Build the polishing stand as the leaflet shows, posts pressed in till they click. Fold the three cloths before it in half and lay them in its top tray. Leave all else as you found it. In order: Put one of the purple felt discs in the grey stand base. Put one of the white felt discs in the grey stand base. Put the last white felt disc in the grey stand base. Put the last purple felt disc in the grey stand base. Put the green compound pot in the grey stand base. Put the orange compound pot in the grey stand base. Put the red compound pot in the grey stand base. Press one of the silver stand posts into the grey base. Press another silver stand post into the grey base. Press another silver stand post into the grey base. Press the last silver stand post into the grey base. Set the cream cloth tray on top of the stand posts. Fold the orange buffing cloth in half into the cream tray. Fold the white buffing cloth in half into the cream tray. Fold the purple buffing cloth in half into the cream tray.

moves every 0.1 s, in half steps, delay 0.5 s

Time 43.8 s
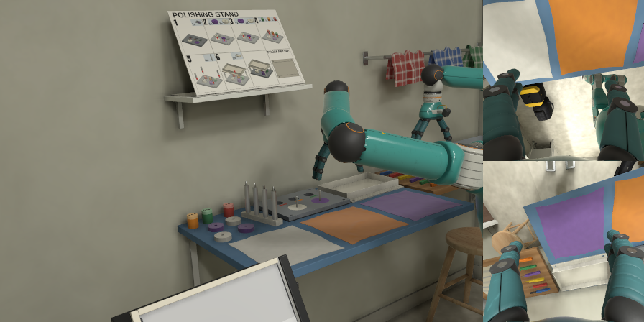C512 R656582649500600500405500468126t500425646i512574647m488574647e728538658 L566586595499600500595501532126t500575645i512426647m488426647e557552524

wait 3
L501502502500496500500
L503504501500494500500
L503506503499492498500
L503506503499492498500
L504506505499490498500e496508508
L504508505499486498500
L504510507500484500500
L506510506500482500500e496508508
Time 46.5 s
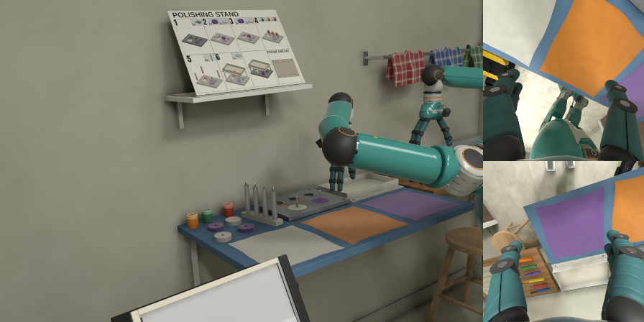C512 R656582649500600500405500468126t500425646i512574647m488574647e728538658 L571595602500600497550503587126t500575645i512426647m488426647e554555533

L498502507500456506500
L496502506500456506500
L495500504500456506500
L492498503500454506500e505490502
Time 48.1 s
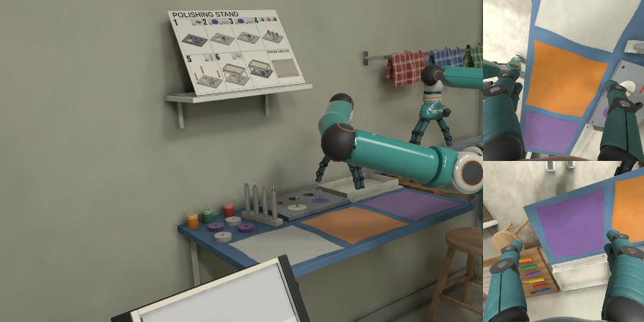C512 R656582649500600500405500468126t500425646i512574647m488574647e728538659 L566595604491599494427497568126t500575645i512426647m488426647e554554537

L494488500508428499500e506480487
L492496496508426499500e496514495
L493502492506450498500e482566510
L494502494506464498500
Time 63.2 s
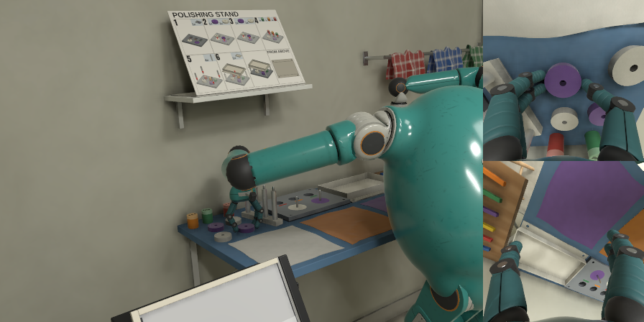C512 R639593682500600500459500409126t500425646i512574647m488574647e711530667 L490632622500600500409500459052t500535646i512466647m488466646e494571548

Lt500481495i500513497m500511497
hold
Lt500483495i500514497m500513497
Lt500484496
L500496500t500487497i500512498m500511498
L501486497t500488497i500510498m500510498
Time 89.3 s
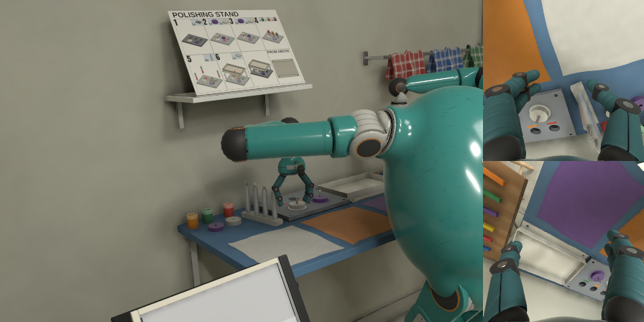C512 R639593682500600500459500409126t500425646i512574647m488574647e712531667 L529613617500600500403500474072t500545645i512456647m488456647e492551553

L434506524500512500500
L444508547500512500500
L450508557501512502500e482568534
L450508559501512502500
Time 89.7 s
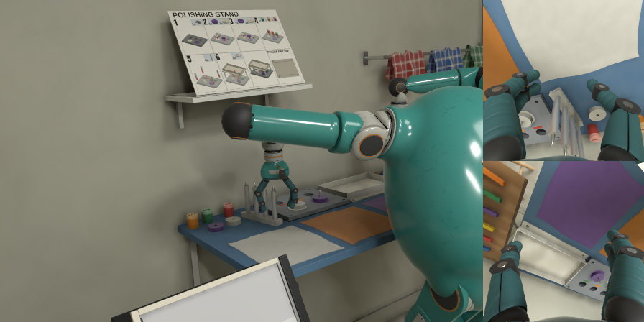C512 R639593682500600500459500409126t500425646i512574647m488574647e712531667 L515613608500600500402500481072t500545645i512456647m488456647e495534540

L452506558501512502500
L450508559500512500500
L450506557501512502500
L452508558501512502500
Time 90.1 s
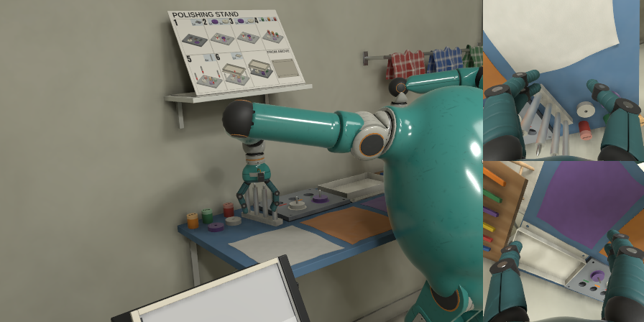C512 R639593682500600500459500409126t500425646i512574647m488574647e712531667 L501615612500600500401500489072t500545645i512456647m488456647e494537541

L452512558501512502500
L457520555501512502500
L471536544501508502500
L487554530
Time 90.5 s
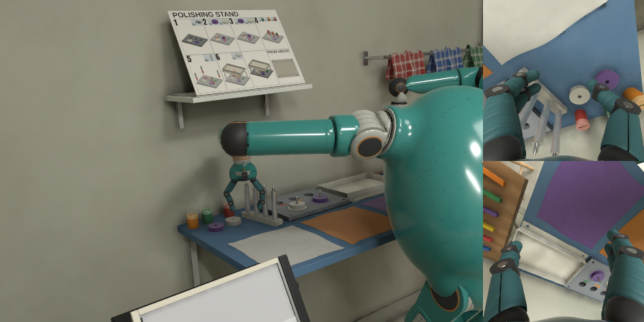C512 R639593682500600500459500409126t500425646i512574647m488574647e711530667 L491616625500600500400500498072t500545645i512456647m488456647e492550551

L499556515
L504546505
L505532502
L504520501
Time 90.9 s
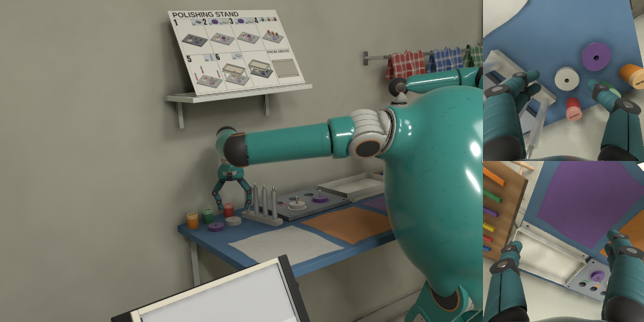C512 R639593682500600500459500409126t500425646i512574647m488574647e711530667 L480619637500600500400500507072t500545645i512456647m488456647e493559564

L503510501
hold
hold
hold
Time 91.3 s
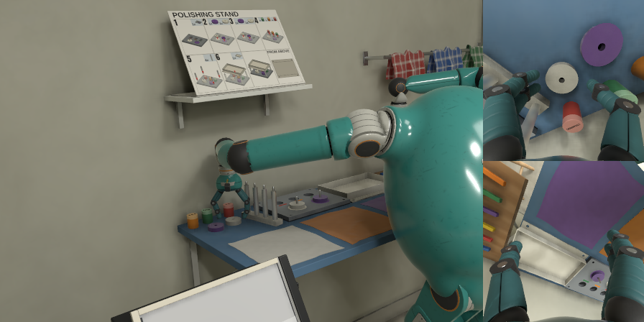C512 R639593682500600500459500409126t500425646i512574647m488574647e711531667 L479629641500600500400500508072t500545645i512456647m488456647e495566569

Lt500495500i500505500m500505500
hold
Lt500495500i500505500m500505500
Lt500495500i500505500m500505500
Lt500495500i500505500m500505500
Lt500495500i500505500m500505500
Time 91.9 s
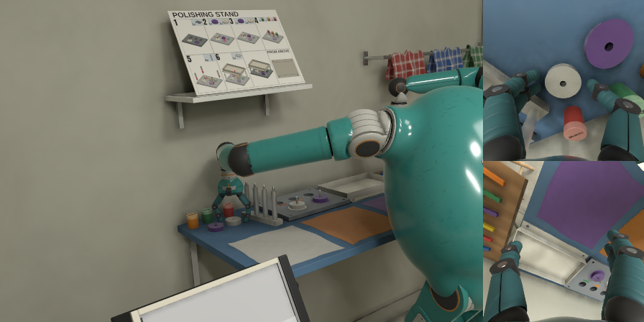C512 R639593682500600500459500409126t500425646i512574647m488574647e711531667 L479632641500600500400500508072t500545645i512456647m488456647e495567569

Lt500495500i500505500m500505500
Lt500495500i500505500m500505500
Lt500495500i500505500m500505500
Lt500499500i500505500m500505500
Lt500498500i500502500m500502500
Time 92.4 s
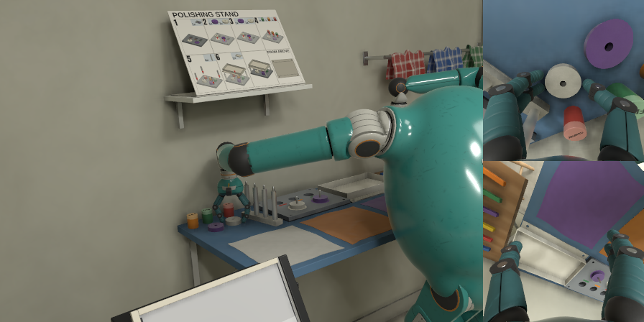C512 R639593682500600500459500409126t500425646i512574647m488574647e712531667 L479632641500600500400500508058t500538645i512463647m488463647e495567569

Lt500494499i500504499m500503499
Lt500490498i500505499m500505499
Li500506499m500506499
Lt500490498i500507499m500507499
Li500508498m500508498
hold
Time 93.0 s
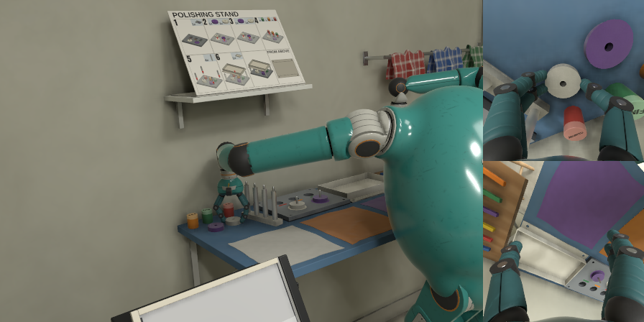C512 R639593682500600500459500409126t500425646i512574647m488574647e712531667 L479632641500600500400500508048t500533646i512469647m488469647e495567569

hold
L499490498
L499480496
L498464494
L502456489
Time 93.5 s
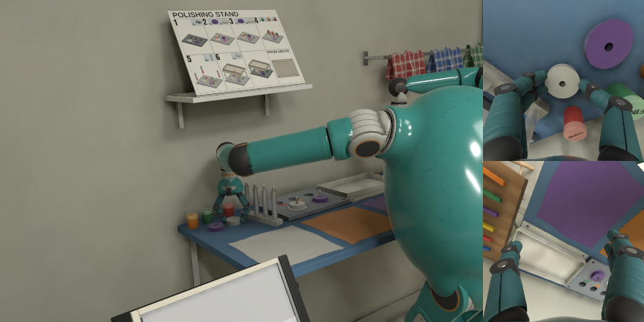C512 R639593682500600500459500409126t500425646i512574647m488574647e711531667 L479632641500600500400500508045t500531645i512469647m488469647e495567569

L516454473500496500500
L529464456500492500500
L539474447500490500500
L544482443499488498500
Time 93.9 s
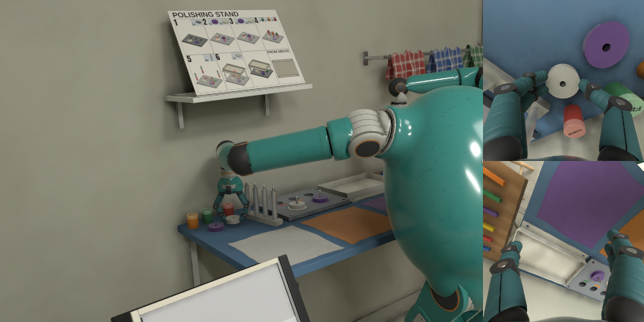C512 R639593682500600500459500409126t500425646i512574647m488574647e711531667 L479630641500600500400500508044t500531645i512470646m488470646e495566568

L548486442499488498500
L546488442499488498500
L546488442499488498500
L546488442499488498500
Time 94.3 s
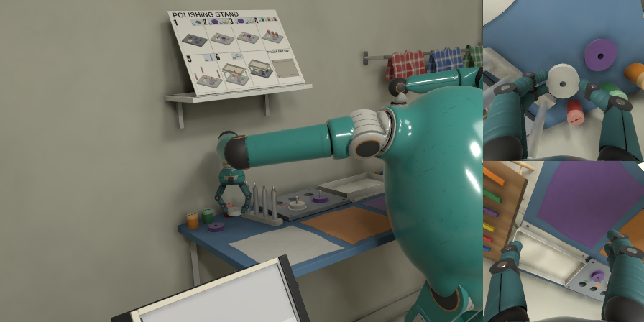C512 R639593682500600500459500409126t500425646i512574647m488574647e712531667 L484620634499600501400499504044t500531645i512470646m488470646e492558558

L546486444499490498500
L547486446497490499500
L553488457499488498500
L562490471499490498500
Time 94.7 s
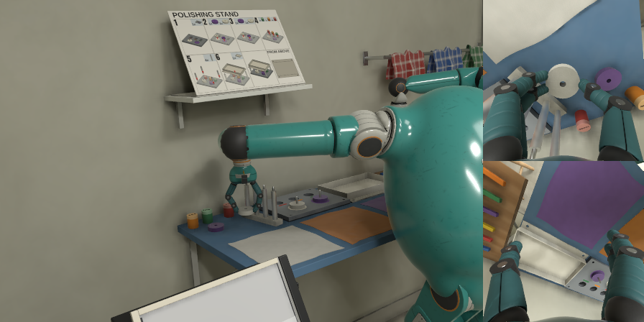C512 R639593682500600500459500409126t500425646i512574647m488574647e712531667 L493618623499600501400499496044t500531645i512470646m488470646e492550549

L566492496499494498500
L568494519
L564496533
L562496540
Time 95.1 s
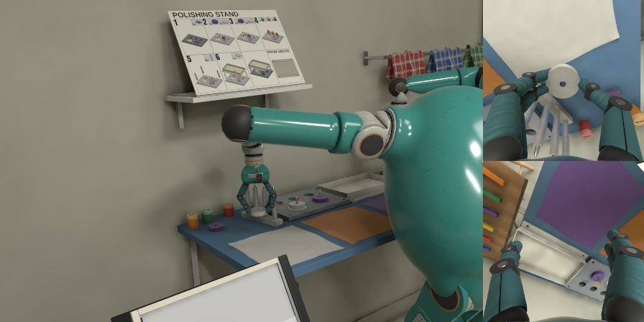C512 R639593682500600500459500409126t500425646i512574647m488574647e712531667 L503615611499600500401499488044t500531645i512470646m488470646e494536540

L563498542
L565498541498500501500
L565498541
L559498543
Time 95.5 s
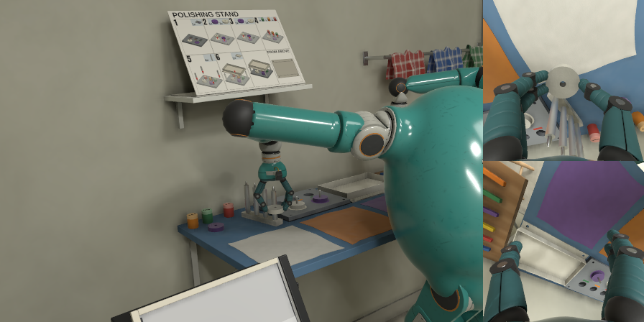C512 R639593682500600500459500409126t500425646i512574647m488574647e711531667 L519614610500600500401500483044t500531645i512470646m488470646e493541543

L551498550
L540500560500498500500
L521502567500494500500t500491498i500506499m500505500
L503502571500492500500
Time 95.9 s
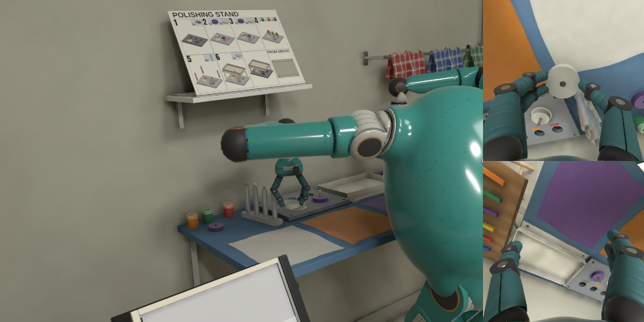C512 R639593682500600500459500409126t500425646i512574647m488574647e711530667 L531613618500600500402500483044t500531645i512470646m488470646e492555554

L492502575500490500500
L487502574502490499500
L486502570503490501500
L486502566501490502500
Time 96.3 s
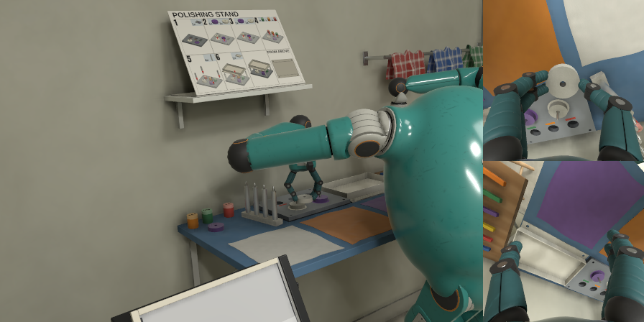C512 R639593682500600500459500409126t500425646i512574647m488574647e711530667 L541613629500600500402500482044t500531645i512470646m488470646e495565572

L488502557500492500500
L490502546502494499500
L493502530
L496500518501498502500
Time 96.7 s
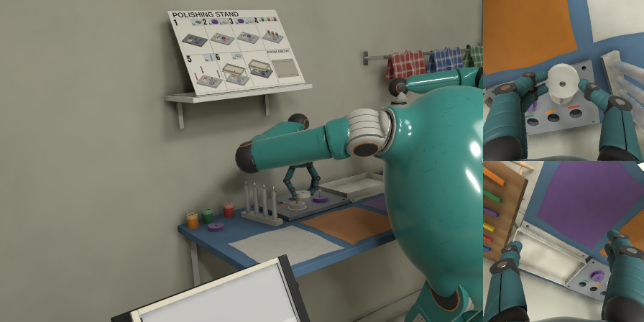C512 R639593682500600500459500409126t500425646i512574647m488574647e711530667 L541613644500600499403500475044t500531645i512470646m488470647e500569584

hold
L499500504
hold
hold
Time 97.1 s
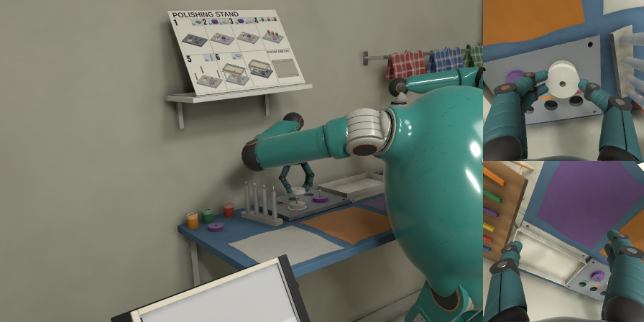C512 R639593682500600500459500409126t500425646i512574647m488574647e711530667 L538614658501600499405500469044t500531645i512470646m488470647e505569593

hold
L501504497
L501510497
L499512498
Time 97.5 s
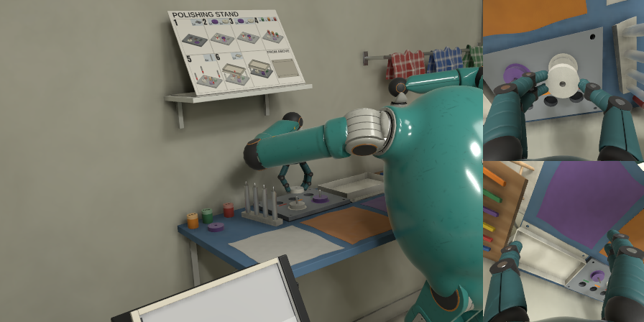C512 R639593682500600500459500409126t500425646i512574647m488574647e711530667 L537614659500600499405499468044t500531645i512470646m488470647e506569594

L500512500
L500512500
L500512500
L500512500
L500512500
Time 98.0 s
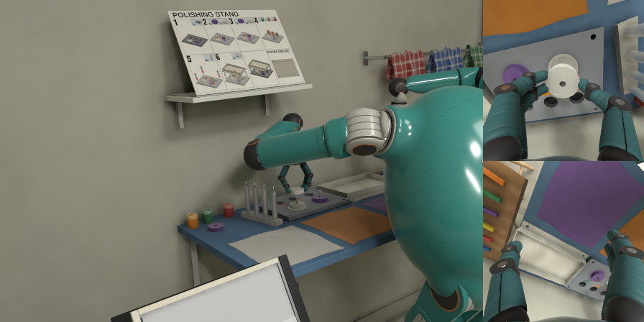C512 R639593682500600500459500409126t500425646i512574647m488574647e712531667 L537615659500600500405499468044t500531645i512470646m488470647e506570594

L500510500
L500510500
L500512500
L500512500m500507498
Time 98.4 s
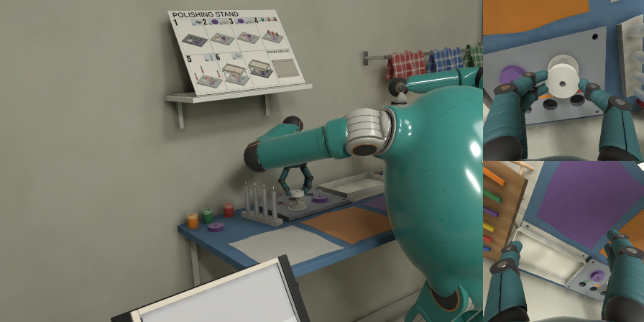C512 R639593682500600500459500409126t500425646i512574647m488574647e712531667 L537617659500600500405500468044t500531645i512470646m488470647e506571593

L500512500
L499512498
L499512498
L500510500
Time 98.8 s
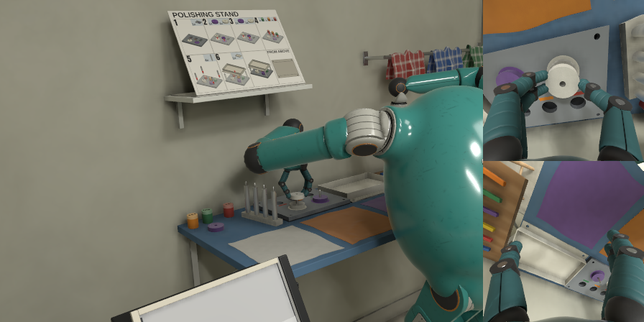C512 R639593682500600500459500409126t500425646i512574647m488574647e712531667 L537620659500600500405500468044t500531645i512470646m488470647e506572593

L501512502
L500512500
L500510500
hold
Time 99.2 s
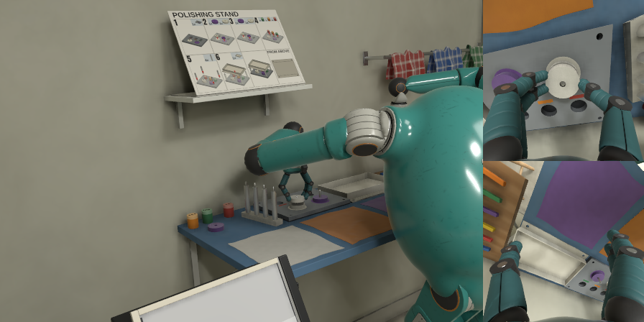C512 R639593682500600500459500409126t500425646i512574647m488574647e711531667 L537622659500600499405500468044t500531645i512470646m488470646e506573593

L500500500
hold
hold
hold
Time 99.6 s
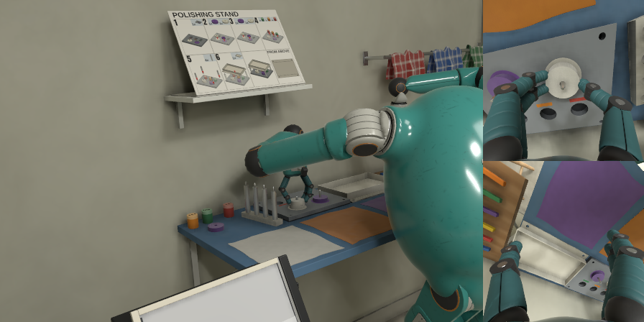C512 R639593682500600500459500409126t500425646i512574647m488574647e711531667 L537625659500600500405500468044t500531645i512470646m488470646e506574593

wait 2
Lt500496499i500503500m500503500
Lt500500501i500501500m500501500
Lt500502500i500499500m500499500
Lt500503500i500497500m500497500
Lt500503500i500496500m500496500
Lt500508500i500492500m500492500
Lt500511500i500489500m500489500
Lm500490500
hold
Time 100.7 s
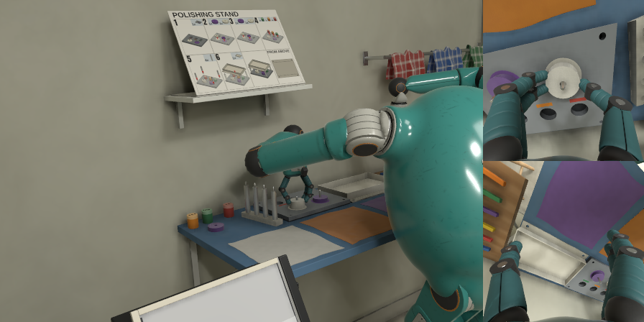C512 R639593682500600500459500409126t500425646i512574647m488574647e711531667 L537625659500600500405500468046t500532646i512469647m488470646e506574593

hold
hold
hold
hold
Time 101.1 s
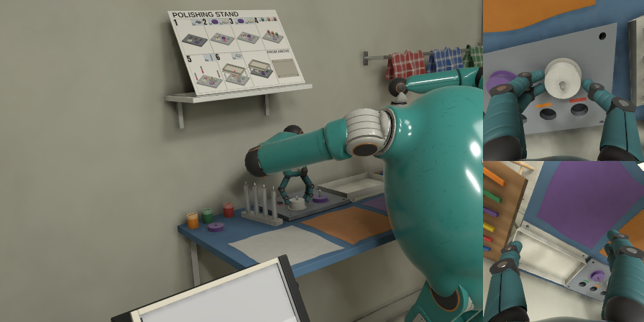C512 R639593682500600500459500409126t500425646i512574647m488574647e711531667 L537625659500600500405499468061t500540646i512462647m488462646e506574593

hold
L500490500
L500478500
L500464500
L501454496
L505450477
L512456456e479470475
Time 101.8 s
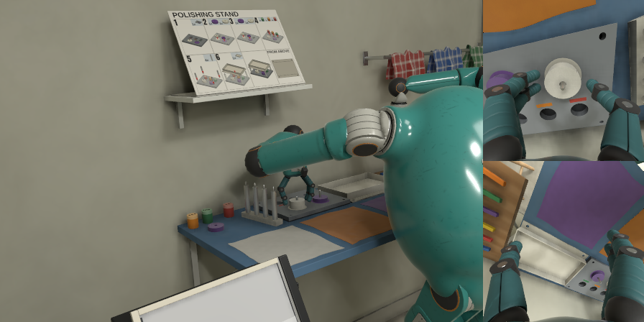C512 R639593682500600500459500409126t500425646i512574647m488574647e712531667 L537625659500600500405500468071t500545645i512457647m488456646e506574593

L517474439e473466463
L520490430e473476457
L522500427
L520500428
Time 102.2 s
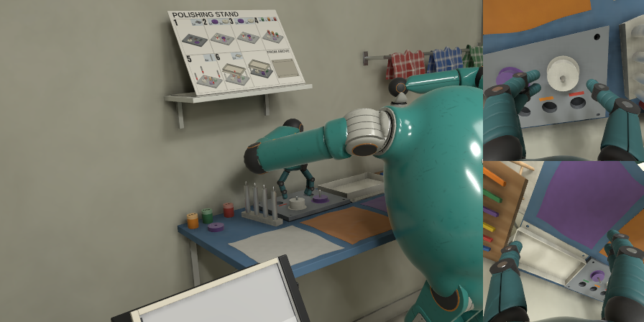C512 R639593682500600500459500409126t500425646i512574647m488574647e712531667 L537618659500600500405500468071t500545645i512457647m488456646e506571593

L515500427
L507500426499498498500
L484502434
L461502441
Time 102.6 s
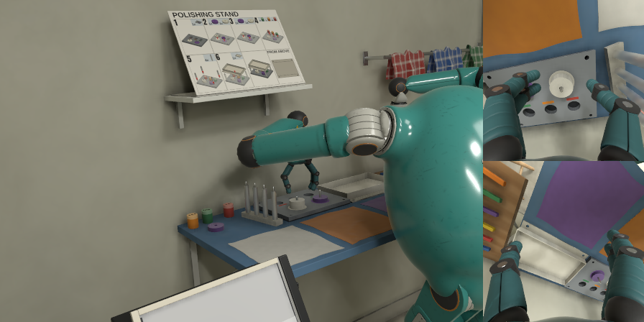C512 R639593682500600500459500409126t500425646i512574647m488574647e711530667 L541612647499600500405499468071t500545645i512457647m488456646e500565586

L445504449
L438504455
L435504459
L435504459
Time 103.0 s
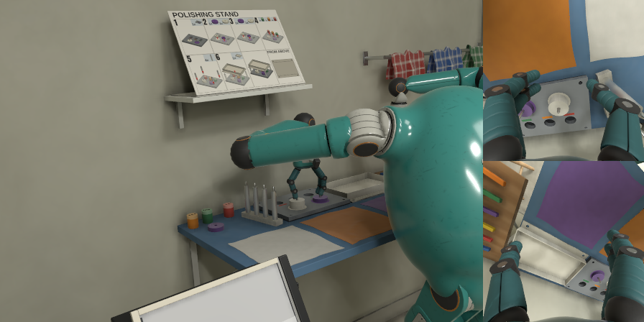C512 R639593682500600500459500409126t500425646i512574647m488574647e712531667 L544612631499600500405500468071t500545645i512457647m488456646e496563575

L433504459
L433504459
L433504464
L432504473500498500500
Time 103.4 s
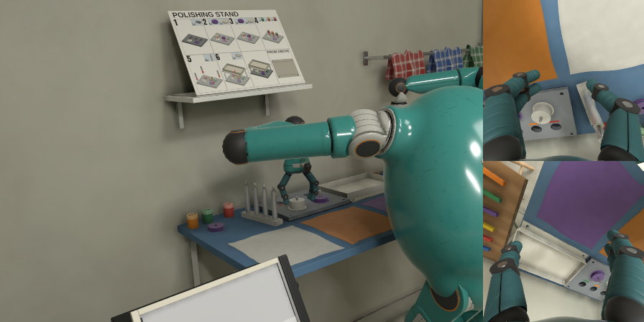C512 R639593682500600500459500409126t500425646i512574647m488574647e712531667 L534613619500600500405500468071t500545645i512457647m488456646e492555558

L429506490500496500500
L427506510500492500500
L430506524500490500500
L433506531500490500500
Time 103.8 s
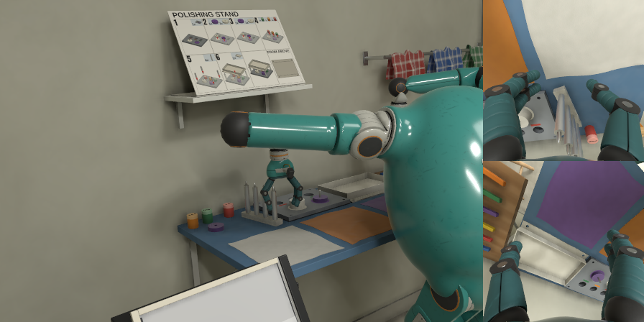C512 R639593682500600500459500409126t500425646i512574647m488574647e712531667 L520613611500600499405500468071t500545645i512457647m488456646e493540543

L434506535501490502500
L432506536501490502500
L434508535501492502500
L434508535501492502500
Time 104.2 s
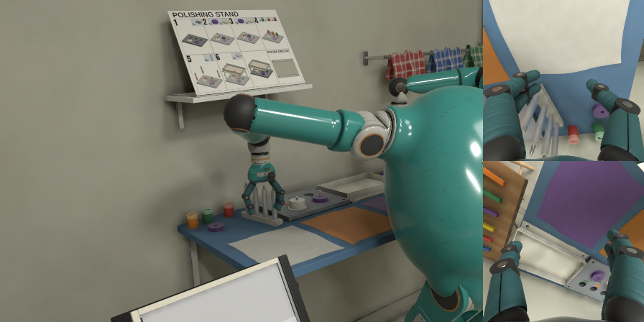C512 R639593682500600500459500409126t500425646i512574647m488574647e712531667 L505614608500600499406500465071t500545645i512457647m488456646e495532539

L434506535501490502500
L434508535500490500500
L434512535500490500500
L438520534501490502500
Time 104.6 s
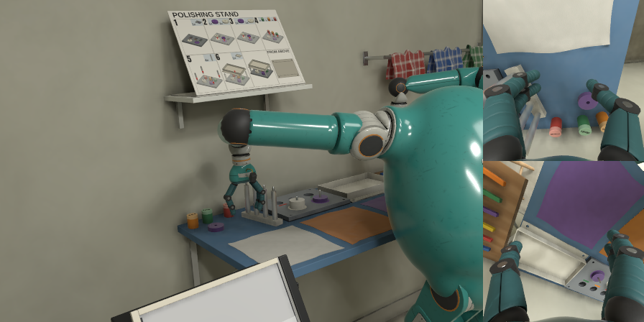C512 R639593682500600500459500409126t500425646i512574647m488574647e712531667 L490615615500600500409500458071t500545645i512457647m488456646e493541543

L456536526
L475554515
L487554506501498502500
L496546501
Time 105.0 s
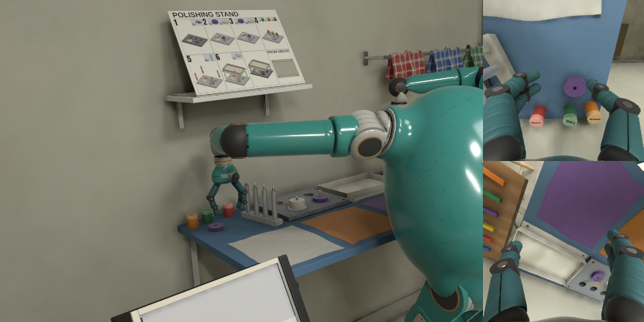C512 R639593682500600500459500409126t500425646i512574647m488574647e712530667 L476617623501600500412501452071t500545645i512457647m488456646e492551551

L500534500
L501522497
hold
L500502500
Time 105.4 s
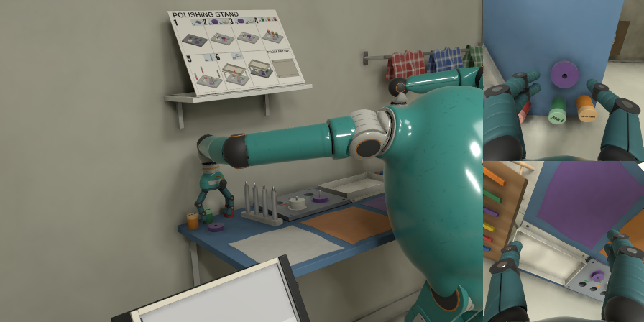C512 R639593682500600500459500409126t500425646i512574647m488574647e711531667 L466624628501600500415501448071t500545645i512457647m488456646e492560559

hold
hold
Lt500496500i500504500m500504500
Lt500495500i500505500m500505500
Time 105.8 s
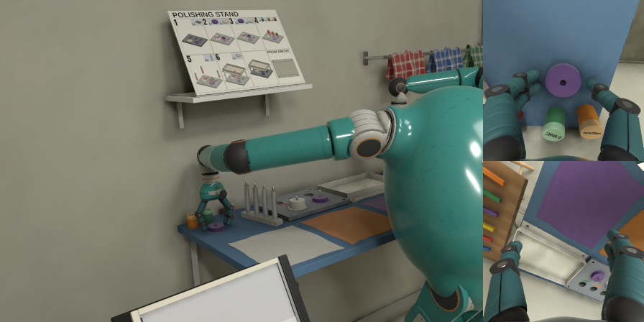C512 R639593682500600500459500409126t500425646i512574647m488574647e711531667 L465632629501600500415501447071t500545645i512457647m488456646e493563560

Lt500495500i500505500m500505500
Lt500495500i500505500m500505500
Lt500495500i500505500m500505500
Lt500495500i500505500m500505500
Lt500495500i500505500m500505500
Lt500495500i500505500m500505500
